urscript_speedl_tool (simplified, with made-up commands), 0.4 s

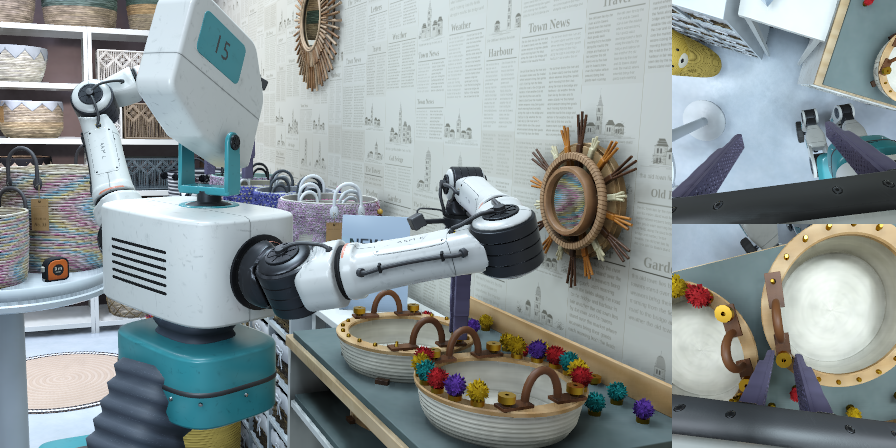R 225 365 1261, 0 100 0, 0 0 100, 31. L -238 118 1625, 0 100 0, 70 0 -71, 128. Base. Camera 1274, 0 14 99, 100 -2 0

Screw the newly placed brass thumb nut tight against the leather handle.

right: speedl(in_tool([-0.001, -0.002, -0.036, 0.00, 0.00, -2.10]), a=5)
right: rq_move(194)
left: speedl(in_tool([0.000, 0.000, 0.000, 0.00, 0.00, 0.00]), a=5)
left: rq_move(0)
set_base([0.000, 0.000, 0.000])
